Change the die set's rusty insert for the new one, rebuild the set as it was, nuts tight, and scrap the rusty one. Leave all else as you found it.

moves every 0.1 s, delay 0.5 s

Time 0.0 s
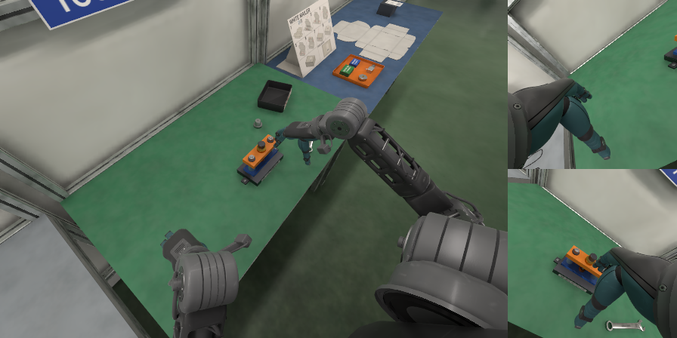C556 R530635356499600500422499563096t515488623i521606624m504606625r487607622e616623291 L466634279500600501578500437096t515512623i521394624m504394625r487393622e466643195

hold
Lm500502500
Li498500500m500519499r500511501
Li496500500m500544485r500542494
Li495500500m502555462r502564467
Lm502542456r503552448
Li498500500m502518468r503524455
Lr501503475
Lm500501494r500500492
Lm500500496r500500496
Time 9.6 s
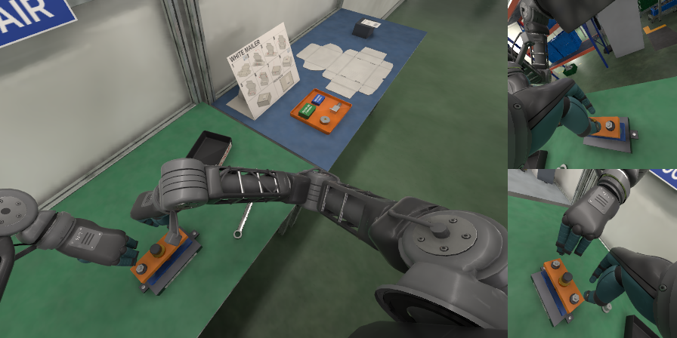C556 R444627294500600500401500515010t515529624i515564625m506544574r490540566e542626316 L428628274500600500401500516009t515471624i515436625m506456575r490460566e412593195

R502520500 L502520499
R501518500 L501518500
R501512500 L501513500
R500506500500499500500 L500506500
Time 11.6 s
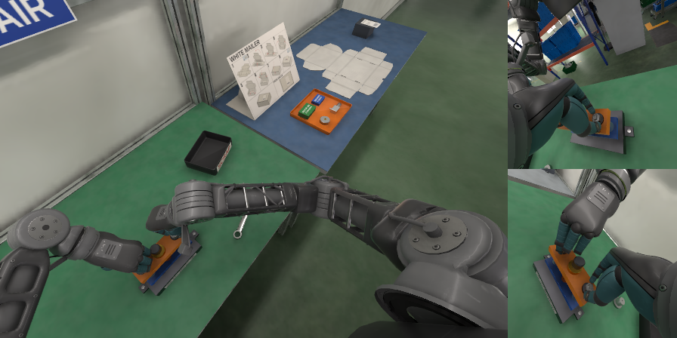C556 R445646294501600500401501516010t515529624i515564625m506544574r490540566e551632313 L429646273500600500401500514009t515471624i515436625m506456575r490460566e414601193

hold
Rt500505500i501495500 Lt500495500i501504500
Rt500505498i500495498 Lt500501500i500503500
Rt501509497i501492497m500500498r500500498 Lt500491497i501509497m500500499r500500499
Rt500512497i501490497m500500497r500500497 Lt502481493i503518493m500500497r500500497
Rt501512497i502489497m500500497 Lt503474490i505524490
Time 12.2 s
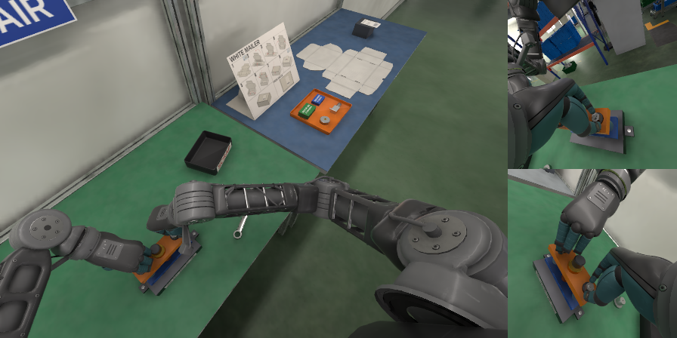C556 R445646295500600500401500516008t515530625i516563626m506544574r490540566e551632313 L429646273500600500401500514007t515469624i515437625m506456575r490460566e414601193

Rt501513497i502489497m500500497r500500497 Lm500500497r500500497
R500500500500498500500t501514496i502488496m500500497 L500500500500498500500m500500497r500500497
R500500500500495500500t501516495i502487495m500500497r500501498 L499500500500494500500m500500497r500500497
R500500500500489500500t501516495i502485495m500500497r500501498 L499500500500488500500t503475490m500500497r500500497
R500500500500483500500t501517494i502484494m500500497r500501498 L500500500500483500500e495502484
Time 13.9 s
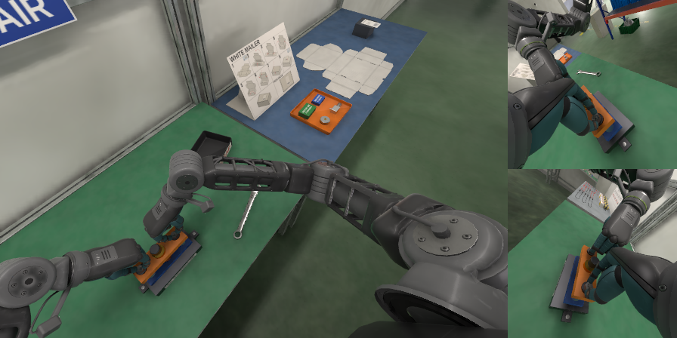C556 R445646295500600500431500428003t513534624i520559625m506545564r490542558e543621322 L429645273500600500433500426002t511466624i519442625m506456564r490458556e411605167

R501500500501451500500e463460502 L502501501500451500500
R501500500500451500500e464451503 L502501502500451500500t511474490
R501500501500454500500e468453499 L502500502500454500500
R501500501500463500500e475463496 L503500502500462500500
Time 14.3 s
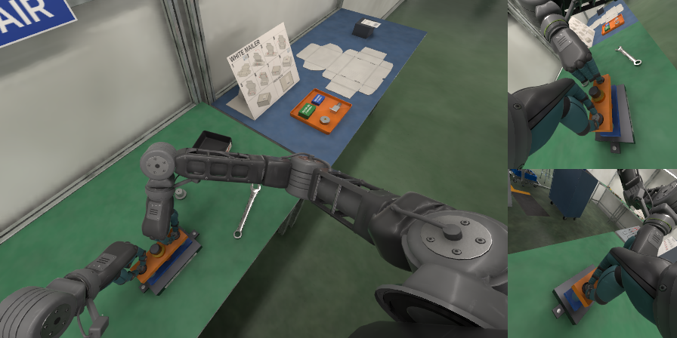C556 R445646295500600499492499400004t516533624i516559625m506545564r490543557e528614320 L428646273500600500494500400003t512467624i519442625m506455562r489457555e412607160

R501500502500474500500e483477495 L503500503500474501500t511473489i501520491
R500500502500487500500 L502500503500487501500
L502500503
Lt509473489i503519492
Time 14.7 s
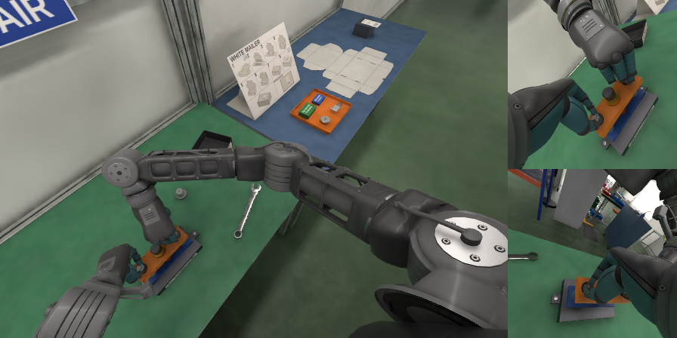C556 R445646295500600500559500419004t517533624i516559625m506545563r490543556e513597320 L428646273501600500560500420004t513467624i519442625m506455562r489457555e416614168

Rt501525490m500500499r500500499
R500500502500502500500t500516495i502485495e501497502 L502500504499502499500t505483495i502512496
R500500501500506500500t500503499i500497499m500500501r500500501e501493504 L502500504499506499500t500497499i500502499
R500500501500515500500t501498500i500502500m500500501r500500501e506494508 L501500503500515500500t499502500i500499500
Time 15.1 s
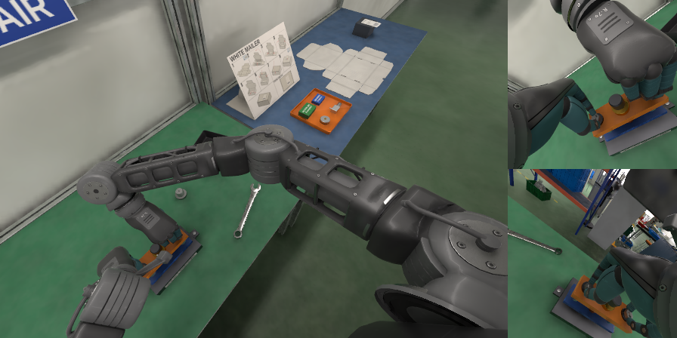C556 R445646295500600500581500441004t516533624i516559625m506545563r490543556e509591319 L428646273500600501582501443004t516468624i516442625m506455562r489457555e418617174

R501501500500527500500t501496500i500503500 L501501502500528500500t500504500i500496500
R501501500501538500500i500503500e526505519 L500501500499539500500t500503500
R500501499500547500500 L500500499499547499500
R499500500500552500500t500499500 L500500499500551499500i500501500
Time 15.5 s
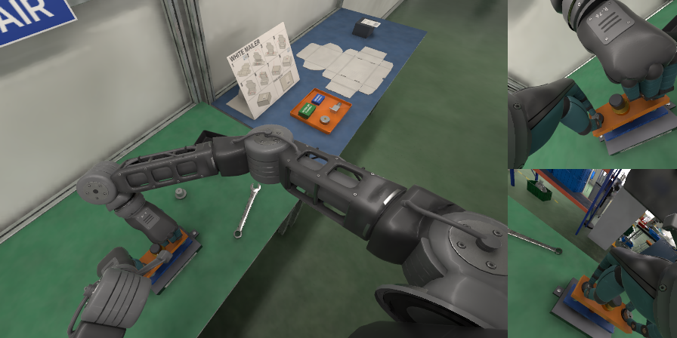C556 R445646295500600500580500439004t516533624i516560625m506545563r490543556e509589320 L428645273500600500581500442005t518468625i516441625m506455562r489457555e418616173

R500500500500553500500 L500500500501551499500i499500500m500500502r500501503e486472487
R500499500500551500500 L501500501500550499500t499500500i500499500m500501507r500501505e481460498
R500499500500547501500m500499501r500499501 L499499501500547499500r500501505e484462508
R500500500500545501500 L498499500500544499500i500499500m500501505r501501505
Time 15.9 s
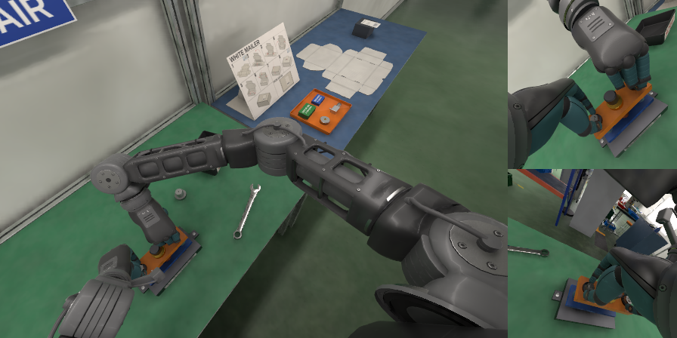C556 R445646295500600501546501411010t516529624i516563625m506545564r490543557e519591327 L429646273500600499548500413010t517472625i516438625m506455562r489457555e414611163

R501501500500544500500t499500500m500499505r500498504 L500500500500542499500m500501503r501501504
R501501500499543500500r500499505 L502500500500542499500t499499500m500501503r500501504
R499499500499542500500r500499505e521500505 L500499501500542500500m500501503r500501503
R499499500500542500500m500500502e516508501 L499499501500541500500i499499501m500500502e502498534
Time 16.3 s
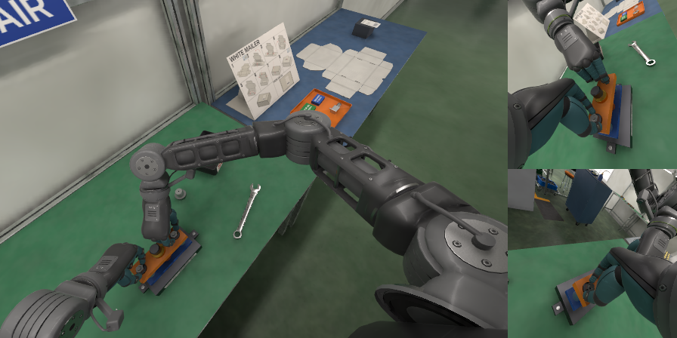C556 R445646295501600501473501404011t516529624i515564625m506545564r490543557e537592335 L429646273500600500478500402011t516472625i516437625m506456566r489458559e407597162

R500500500500542500500m500500502r500499503 L500500500500540500500m500500502r500500501
R500500500500543501500i500501500m500501503 L500500499500541500500m500499502r500500501
R499500500500545500500m500500502r500499502 L500500500500543500500
R499500500500548500500m500500502 L500500501500546500500
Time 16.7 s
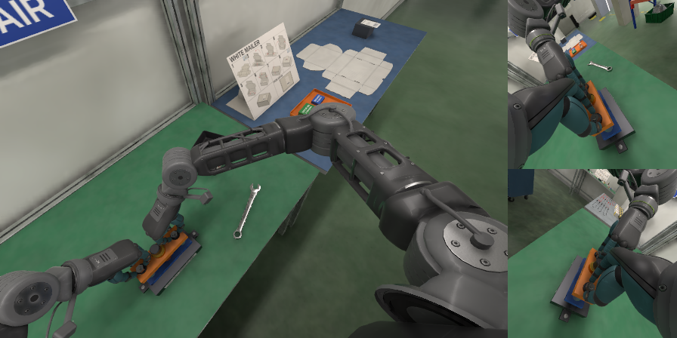C556 R445646295500600500422501438010t516529624i515564625m506544568r490541561e548591338 L429646273500600500426500433010t516472625i515436625m507457571r490459564e408597172

R499500501501551500500m500500502r500500501 L500500500500549501500e512487544
R499500501501552500500m500500502 L500500500500550501500
R499499500501544500500 L499499500500542501500e510482532
R500500500501532500500m500500501 L500500500499531500500e507480522
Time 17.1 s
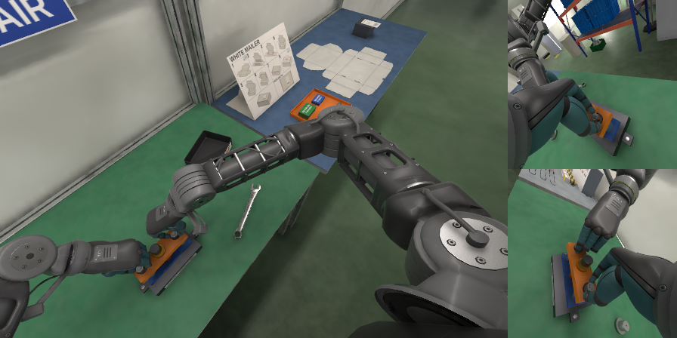C556 R445646295500600500400500494011t516529624i516565626m507544571r490540565e550596337 L429645273501600500401501486010t515471625i515435626m507457573r490460566e410596187

R500500500500517500500 L499500499500517500500
R500500500500506500500
hold
hold
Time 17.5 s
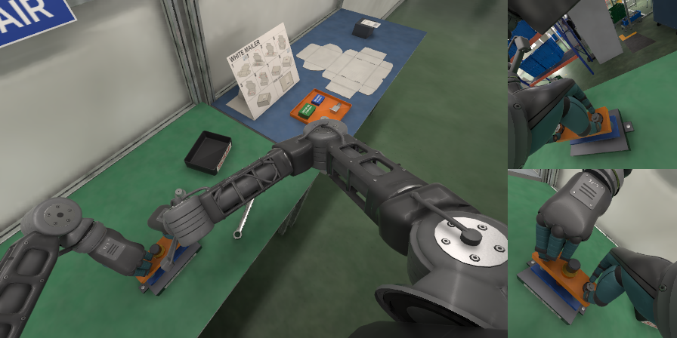C556 R445646295500600500421500561011t516529624i516565626m507544573r490540566e538603331 L429645273501600501415500553010t515471625i515435626m507457574r490460566e415590203

R500500501500499499500t499505500i500495500 L500500500500499500500t500494500i501507500e499496501
R500500501500498499500 L501500500500498500500e498493500
R500500501500495500500i500494500 L500500500500494500500t500494500i501508500e497494498
R501500501500490500500t500499500i500494500 L500500500500490500500t500497499i501506498
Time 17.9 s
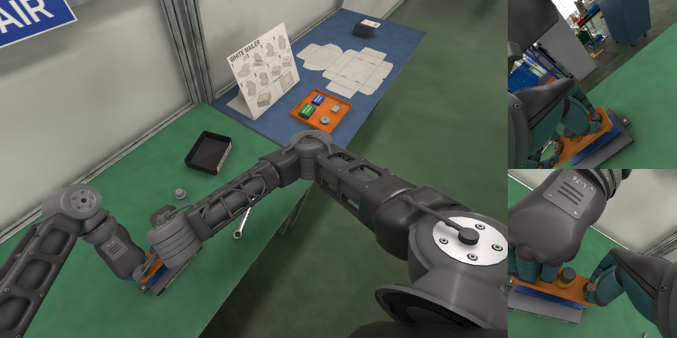C556 R445646295499600500436500577011t516529624i516565626m507544574r490540566e535605329 L429645273501600500429500570010t515471625i515435626m507457574r490460566e416587206

R501501501500479500500i500494500e517490511 L500501500500479500500t501490497i502512496m500500498r500500498e493500487
R500501500500467500500t501506498i501495498 L501501500500467500500t502484494i503518493m500500497r500500497
R501501499500455500500t501514496i502490496m500500498r500500498 L500500501500456501500t503481494i503519493m500500497
R501501498500448500500t501520494i503485493m500500497r500500497 L500500501500450500500t503482494m500500497r500500497
